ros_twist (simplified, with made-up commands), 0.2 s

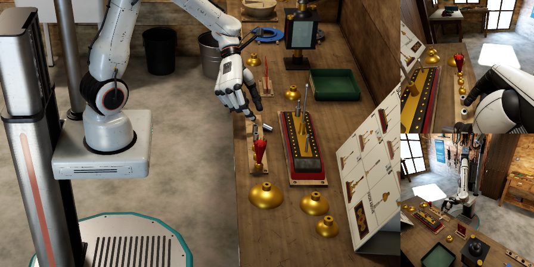R 528 71 80, 50 -24 -83, -44 -90 -1, 22, tips 21 36 176, 21 98 178, 9 61 104, -14 57 92, -30 54 82. Base. Camera 326 -1452 1040, 1 82 -57, 100 -2 -1

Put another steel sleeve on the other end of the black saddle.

twist: {linear: {x: -0.107, y: -0.014, z: -0.047}, angular: {x: -0.01, y: 0.01, z: -0.49}}
gripper: {position: 0.022}
thumb: {thumb_x: 0.000, thumb_y: 0.000, thumb_z: 0.000}
index: {index_x: 0.000, index_y: 0.000, index_z: 0.000}
middle: {middle_x: 0.000, middle_y: 0.000, middle_z: 0.000}
ring: {ring_x: 0.000, ring_y: 0.000, ring_z: 0.007}
little: {little_x: -0.003, little_y: 0.004, little_z: 0.007}
cmd_vel: {linear: {x: 0.000, y: 0.000}, angular: {z: 0.00}}
